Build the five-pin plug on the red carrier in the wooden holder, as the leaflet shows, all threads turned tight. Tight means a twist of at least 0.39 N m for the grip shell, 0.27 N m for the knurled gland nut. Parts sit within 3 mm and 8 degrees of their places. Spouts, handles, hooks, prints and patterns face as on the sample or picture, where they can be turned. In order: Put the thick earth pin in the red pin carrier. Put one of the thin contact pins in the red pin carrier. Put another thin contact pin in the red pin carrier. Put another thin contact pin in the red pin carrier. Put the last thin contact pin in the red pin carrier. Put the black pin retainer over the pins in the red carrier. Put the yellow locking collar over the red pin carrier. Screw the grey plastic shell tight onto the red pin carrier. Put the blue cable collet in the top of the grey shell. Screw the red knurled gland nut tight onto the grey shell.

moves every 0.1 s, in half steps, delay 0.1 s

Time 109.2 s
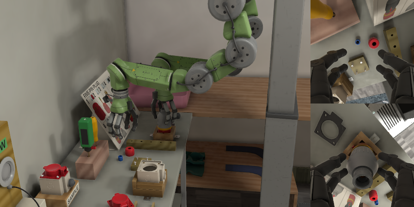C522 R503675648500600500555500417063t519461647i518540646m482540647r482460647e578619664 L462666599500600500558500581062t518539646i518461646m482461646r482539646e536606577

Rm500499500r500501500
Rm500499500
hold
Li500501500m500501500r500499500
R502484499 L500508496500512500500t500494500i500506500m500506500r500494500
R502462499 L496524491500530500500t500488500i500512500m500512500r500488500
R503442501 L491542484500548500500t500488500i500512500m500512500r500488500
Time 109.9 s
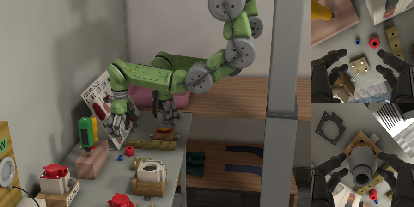C522 R503670648500600500555500417063t519461647i518540646m482539647r482460647e578619664 L461670598500600500570500572047t518531646i518468646m482468647r482532646e536607577

R502432504 L486554482500562500500t500488500i500512500m500512500r500488500
R498434516 L487556480501564502500t500497499i500504499m500504499r500496499
R495442533 L487552482501560502500t500490497i500515496m500515496r500485496
R495464557 L492544486499548503500t500497500i500503500m500504500r500497500
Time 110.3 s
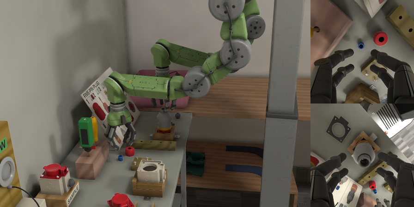C522 R503658652499600499556500417063t519461647i518540646m482539647r482460647e577615664 L458680594501600501592499539031t518524645i518477645m482477645r482524645e533610577

R492488580 L496536491499530503500t500495500i500507499m500507499r500493499
R492508595502500499500 L500524496500514500500t500488497i500516495m500516495r500484495
R492516600 L502508499500506500500t500499500i500503500m500503500r500497500
R495520601 Lt500504501i500494502m500494502r500506502
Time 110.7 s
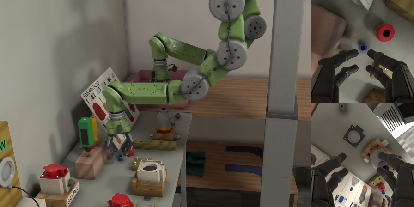C522 R500659673500600499556499417063t519461647i518540646m482539647r482460647e575614666 L457686593500600500597500524010t518515644i518488643m482489643r482512643e532612577

R497520602 Lt500509503
R503518600
R507518600 Li500497501m500497501r500503501
R509518599
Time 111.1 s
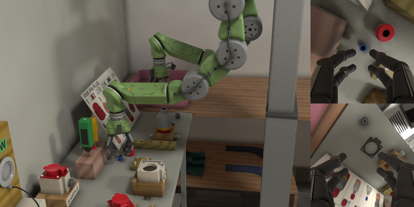C522 R501663695500600499556499417063t519461647i518540646m482539647r482460647e573614670 L457686593500600500597500525027t518522647i518479646m482479646r482522646e532612577

R510518596
R510516581
R509512559
R507506534
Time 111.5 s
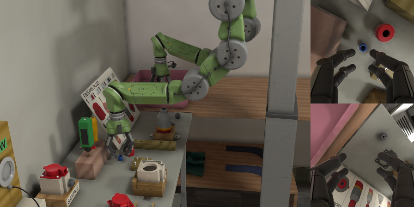C522 R502666711500600499556499417063t519461647i518540646m482539647r482460647e570614674 L457686593500600500597500525027t518522647i518478647m482478647r482522646e532612577

L502500499
R503498501
hold
hold
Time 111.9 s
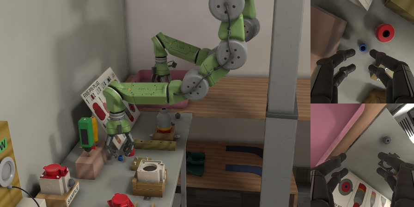C522 R503666711500600500556500417063t519461647i518540646m482539647r482460647e570614674 L457686593500600500597500525027t518522647i518478647m482478647r482522646e532612577

L503508501
L503524501
L504532500
L504530498
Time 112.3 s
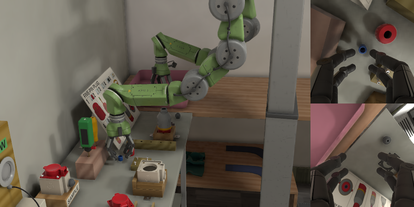C522 R503666711500600500556500417063t519461647i518540646m482539647r482460647e570614674 L458690594501600500597499525027t518522647i518478647m482478647r482522646e531613577

L502518499
hold
hold
hold
Lt500495500i500505500m500505500r500495500
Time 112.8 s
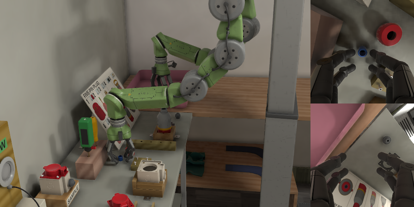C522 R503666711500600500556500417063t519461647i518540646m482539647r482460647e570614674 L458693594500600500597500525027t518522647i518478647m482478647r482522646e531613577

L503500501
Lt500495500i500505500m500505500r500495500
Lt500495500i500505500m500505500r500495500
Lt500498499i500504499m500504499r500497499
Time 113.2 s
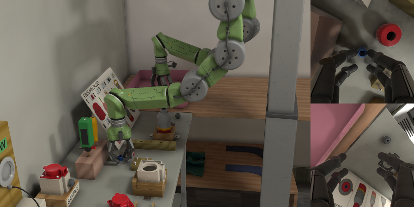C522 R503666711500600500556500417063t519461647i518540646m482539647r482460647e570614674 L458693594500600500597500525017t518516647i518483647m482484647r482517647e531613577

Lt500494498i500509497m500508497r500492497
Lt500492496i500513494m500512495r500488495
Lt500491497i500513495
Li500513495m500507497
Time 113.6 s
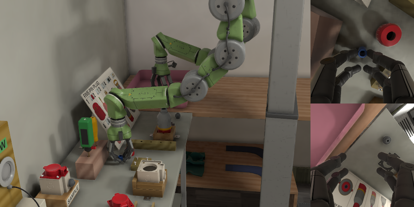C522 R503666711500600500556500417063t519461647i518540646m482539647r482460647e570614674 L458693594500600500597500525014t518515646i518485646m482494643r482507643e531613577

Lt500491497
hold
hold
L503472501
L508444508
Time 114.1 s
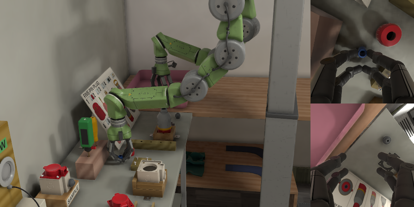C522 R503666711500600500556500417063t519461647i518540646m482539647r482460647e570614674 L458693594500600500597500525013t518515646i518485646m482494643r482507643e532613577

L523430523
R502498499 L542430540
L557434558
L566444569
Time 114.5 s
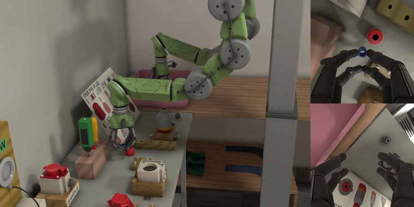C522 R502666711500600500556500417063t519461647i518540646m482539647r482460647e570614674 L465676602499600500597501525013t518515646i518485646m482494643r482507643e539610577

L569450572
L569450572e529492502
L569450572
L569450572
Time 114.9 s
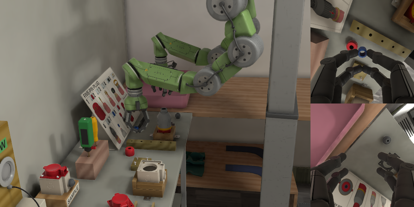C522 R502666711500600500556500417063t519461647i518540646m482539647r482460647e570614675 L478667615499600500597501525013t518515646i518485646m482494643r482507643e546608578

L570450574
L569448572
L569450572
L566454569
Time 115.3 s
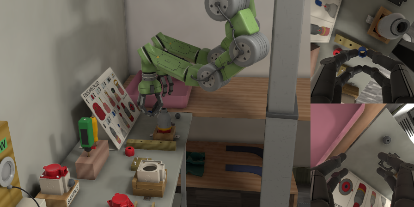C522 R502666711500600500556500417063t519461647i518540646m482539647r482460647e570614675 L492656631499600500597501525013t518515646i518485646m482494643r482507643e549603579

L557472558
L545492546
L530518528
L515534513
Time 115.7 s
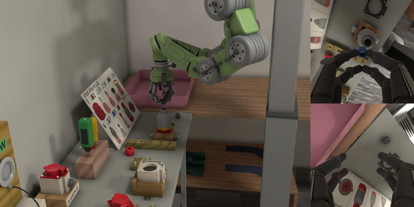C522 R502666711500600500556500417063t519461647i518540646m482539647r482460647e569614675 L504653643500600500597500525013t518515646i518485646m482494643r482507643e549601582

L506528504
hold
hold
hold
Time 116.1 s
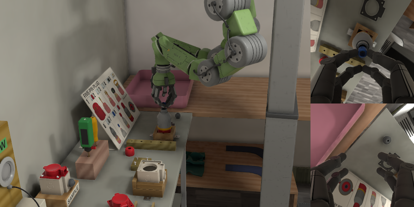C522 R502666711500600500556500417063t519461647i518540646m482539647r482460647e570614675 L504656644500600500597500525013t518515646i518485646m482494643r482507643e549602582

hold
hold
L502502499
L504506498
L503510497
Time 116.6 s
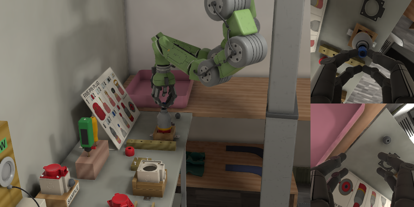C522 R502666711500600500556500417063t519461647i518540646m482539647r482460647e570614675 L505657644500600500597500525013t518515646i518485646m482494643r482507643e549602581

L501510497
L501508497
Re500498500 L502508499e500512500
L502508499t500490496i500512496
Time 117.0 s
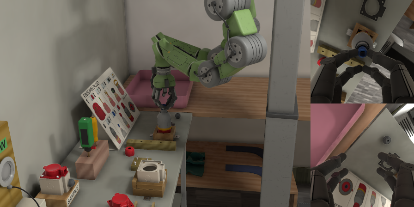C522 R503666711500600500556500417063t519461647i518540646m482539647r482460647e570614675 L505660644500600500597500525013t518515646i518485646m482494643r482507643e550604581

L502508499
hold
L501502497
hold
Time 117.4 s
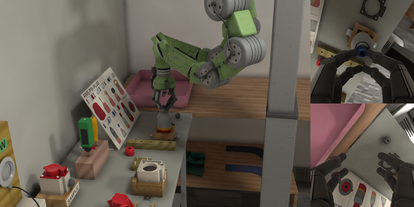C522 R502666711500600500556500417063t519461647i518540646m482539647r482460647e570614675 L504661644500600500597500525013t518514646i518485646m482494643r482507643e550605581

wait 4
L503502497
hold
hold
Lt500496498i500506498m500502499r500498499
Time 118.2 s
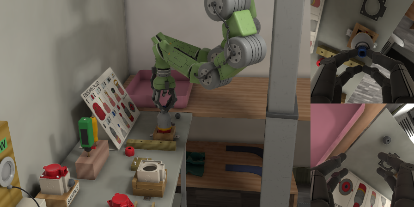C522 R502666711500600500556500417063t519461647i518540646m482539647r482460647e570614675 L504661643500600500597500525013t518514646i518485646m482494643r482507643e550605581

Lt500501500i500501500m500501500r500499500
Li500499500m500499500r500501500
Lt500501500i500498500m500498500r500502500
Lt500501500i500497500m500497500r500503500
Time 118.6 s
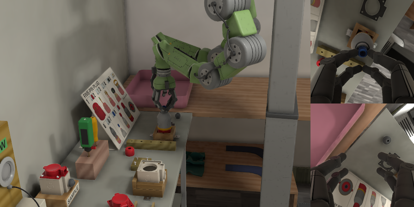C522 R502666711500600500556500417063t519461647i518540646m482539647r482460647e570614675 L505661643500600500597500525016t518517646i518484646m482493643r482508643e550605581

Lt500502499i500496500m500497500r500503500
Lt500509500i500489501m500488502r500512502
Li500487501m500486503r500513503
Lt500506501i500486502m500487503r500512503
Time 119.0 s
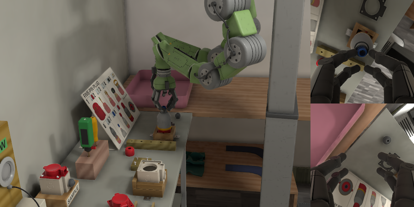C522 R502666711500600500556500417063t519461647i518540646m482539647r482460647e570614675 L505661643500600500597500525033t518525646i518475646m482481645r482519645e550605581

Li500492501m500492502r500508502
Li500500501
Li500504500m500498500
L502484499m500498500
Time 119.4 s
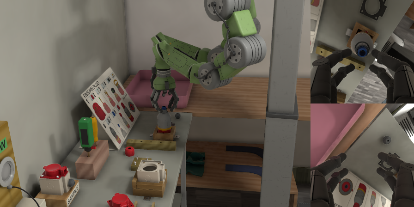C522 R502666711500600500556500417063t519461647i518540646m482539647r482460647e570614675 L505661643500600500597500525037t518526647i518472647m482476647r482524647e550605581

L499460498r500501500
L494452492
L483462481
L466484467500502500500
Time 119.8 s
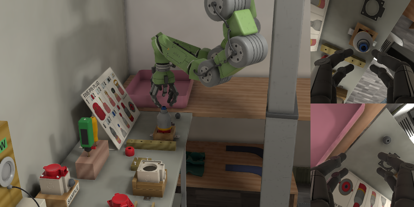C522 R503666711500600500556500417063t519461647i518540646m482539647r482460647e570614675 L503653642500600500597500525035t518526647i518474647m482475647r482525647e549602581

L451512454500504500500
L438534444498504501500
L432544441498504501500
L430546437501504502500
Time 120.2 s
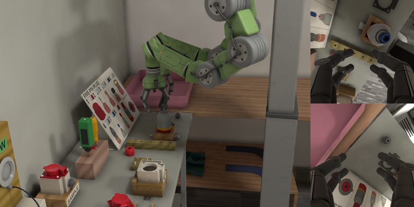C522 R502666711500600500556500417063t519461647i518540646m482539647r482460647e570614675 L490658631501600500598499522035t518526647i518474647m482474647r482525647e547604580

L430546437501504502500
L430546437499506503500
L430548437499506503500
L436552439
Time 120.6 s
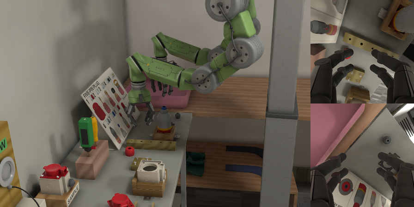C522 R502666711500600500556500417063t519461647i518540646m482539647r482460647e570614674 L475669618501600500598499518035t518526647i518474647m482474647r482525647e542608580

L444560448501504502500
L460562463
L478556481
L494538492
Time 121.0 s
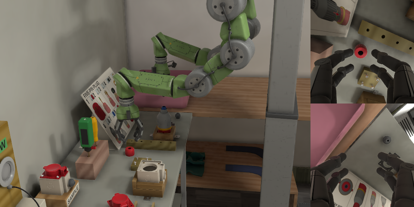C522 R502666711500600500556500417063t519461647i518540646m482539647r482460647e570614674 L465683609501600500599499516035t518526647i518474647m482474647r482525647e536611580

L501516497
hold
hold
hold
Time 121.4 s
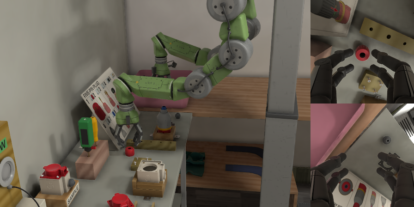C522 R503666711500600500556500417063t519461647i518540646m482539647r482460647e570614674 L465684609500600500599500516035t518526647i518474647m482474647r482525647e536612580

hold
L500522500
L502542499
L502544499
L502534499
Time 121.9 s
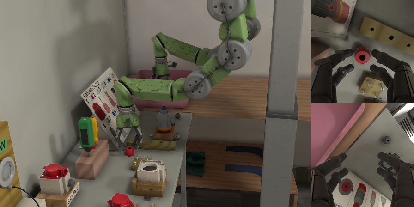C522 R502666711500600500556500417063t519461647i518540646m482539647r482460647e570614674 L465690609500600500599500516035t518526647i518474647m482474647r482525647e535613580

L502518499
hold
hold
hold
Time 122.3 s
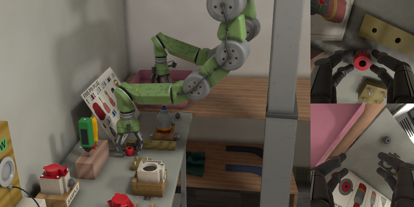C522 R502666711500600500556500417063t519461647i518540646m482539647r482460647e570614674 L466693609500600500599500516035t518526647i518474647m482474647r482525647e535613580

hold
L501498502
hold
hold
hold
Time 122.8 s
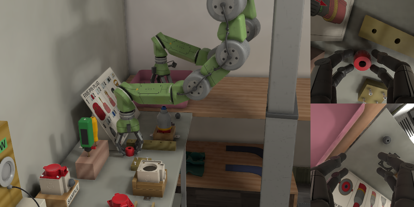C522 R502666711500600500556500417063t519461647i518540646m482539647r482460647e570614674 L465693610500600500599500516035t518526647i518474647m482474647r482525647e535613580

Lt500494500i500506500m500505500r500494500
Lm500511500r500490500
Lt500494500i500506500m500510500r500495500
Lt500494500i500506500m500505500r500495500
Lt500498499i500502499r500498499
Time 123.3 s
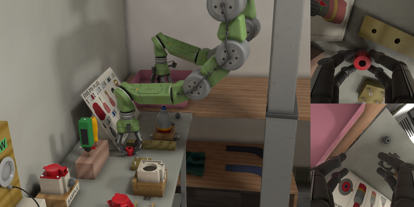C522 R502666711500600500556500417063t519461647i518540646m482539647r482460647e570614674 L465693610500600500599500516022t518519647i518481647m482483647r482519647e535613580

Lt500494498i500508497m500507497r500491497
Lt500491496i500514494m500514494r500486495
Lt500488495i500517493m500518492r500484493
L502486499m500516493r500485494
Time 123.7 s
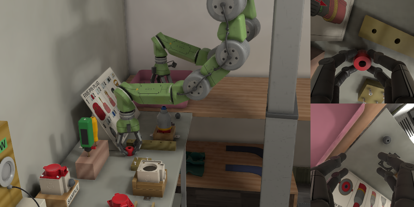C522 R502666711500600500556500417063t519461647i518540646m482539647r482460647e570614674 L465693610500600500599500516017t519517646i518484645m482485645r482515645e535613580

L503462501t500490496i500513495m500514495r500487495
L510442509498496501500
L522430521500492500500i500514495m500515494r500487495e517492499
L537430534500486500500t499488496i500517494m500517493r500484494e522494501
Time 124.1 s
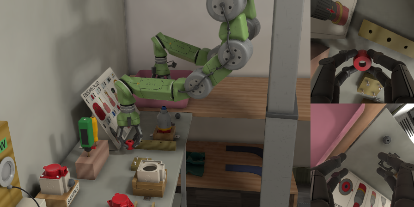C522 R502666711500600500556500417063t519461647i518540646m482539647r482460647e570614674 L468680613499600500598501520017t519517646i518483645m482485645r482515645e538612580

L550436548499480498500t499487494i500519492m500519491r500482492
L558440557499478498500t499486494i500520492m500520491r500481492
L562442560499478498500
L562444560502476499500
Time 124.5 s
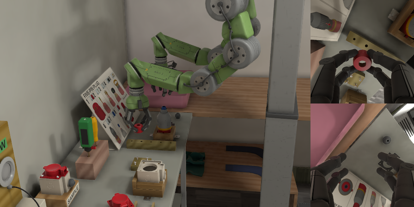C522 R502666711500600500556500417063t519461647i518540646m482539647r482460647e570614674 L480667625499600499593501536016t519516646i518484646m482485645r482514645e543609580

L562444560502476499500
L562442560499476498500
L562442560499476498500
L558446557501476497500
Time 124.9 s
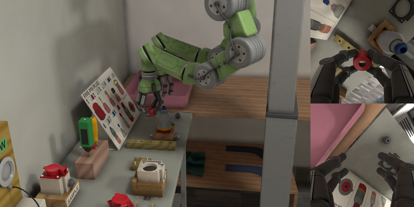C522 R502666711500600500556500417063t519461647i518540646m482539647r482460647e570614675 L492657636499600499587501550016t519516646i518484646m482485645r482514645e546603582

L557450554501478497500
L549464546501482497500
L538484536500486500500
L526508524500490500500t499488495i500516493m500516493r500485494
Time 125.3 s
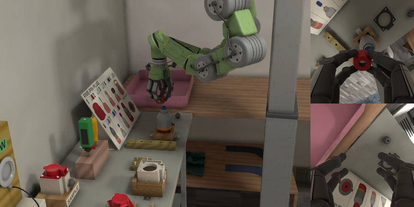C522 R502666711500600500556500417063t519461647i518540646m482539647r482460647e570614675 L502650647499600499578501562016t519516646i518484646m482485645r482514645e547598585

L514530511t499491496i500513495m500513495r500489496
L505532502502498499500
L502516499
hold
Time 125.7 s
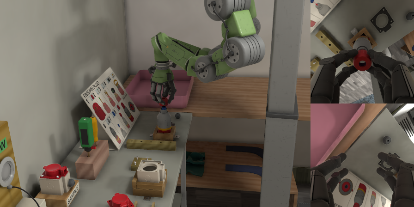C522 R502666711500600500556500417063t519461647i518540646m482539647r482460647e570614675 L503655648500600500577501563017t519517646i518484646m482485645r482515646e547600585

hold
hold
L501502497
L503506497
L503508497
